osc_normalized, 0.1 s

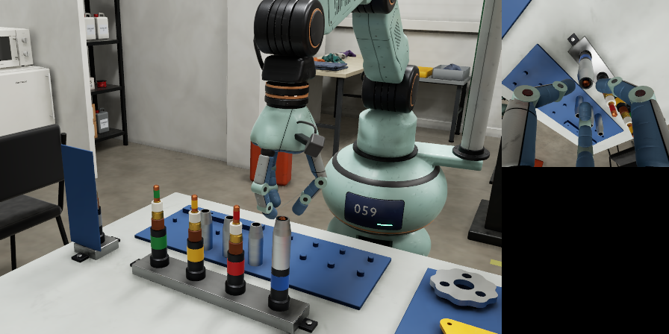R 611 -68 187, 0 0 -100, 22 -98 0, 31, tips 0 -23 146, 21 12 146, -21 12 146. Base. Camera 1252 136 469, -88 -35 -32, -37 93 2

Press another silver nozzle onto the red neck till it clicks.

[-0.091, -0.065, -0.019, 0.000, 0.000, 0.000, 0.51, 0.000, 0.000, 0.000, 0.000, 0.000, 0.000, 0.000, 0.000, 0.000, 0.000, 0.000, 0.000]
